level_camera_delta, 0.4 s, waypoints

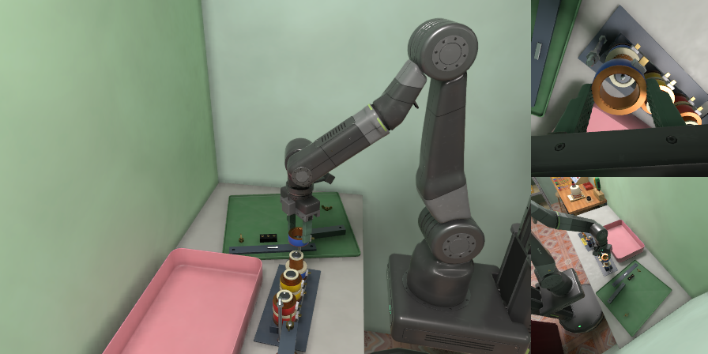R 74 617 827, 0 100 1, 53 1 -85, 54. Base. Camera 795, -1 48 88, 100 3 0

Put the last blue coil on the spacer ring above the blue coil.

R493529491499504500490
